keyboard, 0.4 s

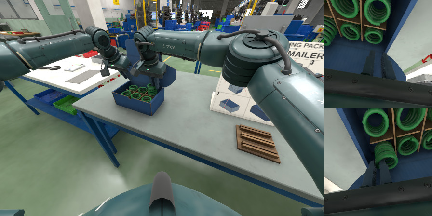R -32 258 472, 11 96 25, -90 -1 43, 10. L -176 237 531, 20 87 46, -91 -1 42, 16. Base. Head 0 40. Camera 360, 0 65 76, 100 0 0

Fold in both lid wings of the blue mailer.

R> f35 w1 x10
